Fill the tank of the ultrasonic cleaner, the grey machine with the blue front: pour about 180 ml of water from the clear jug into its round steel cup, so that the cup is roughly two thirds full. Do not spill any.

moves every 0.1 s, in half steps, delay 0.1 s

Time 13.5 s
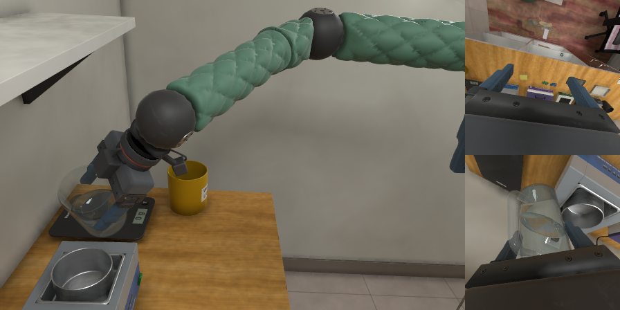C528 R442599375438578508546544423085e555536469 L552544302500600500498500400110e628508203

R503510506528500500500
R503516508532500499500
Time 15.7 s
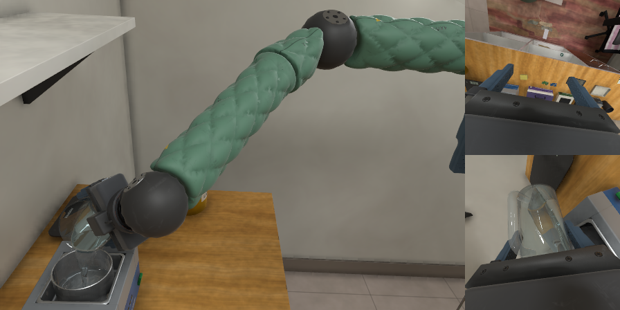C528 R441607376439556556546583469085e553534439 L552544302500600500498500400110e628507203

R502494502506500499500
R504494501506500501500
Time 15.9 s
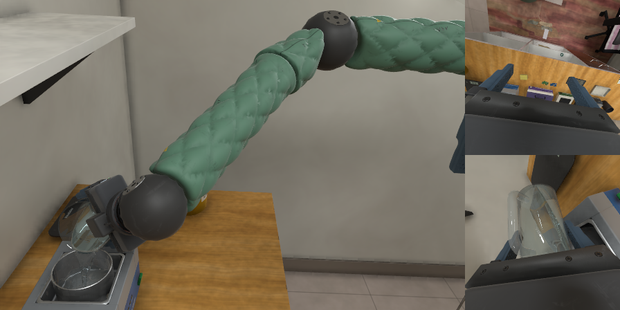C528 R441607376439555557547583470085e553534438 L552544302500600500498500400110e628507203

R504494501506500501500
R504492501506500501500
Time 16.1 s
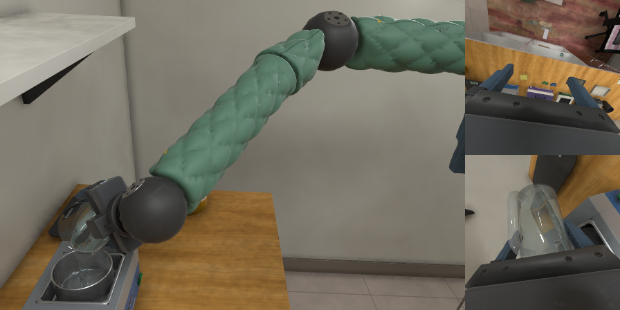C528 R441607376439553558546584472085e553534437 L552544302500600500498500400110e628507203

R502492502506500501500
R504494499508500499500
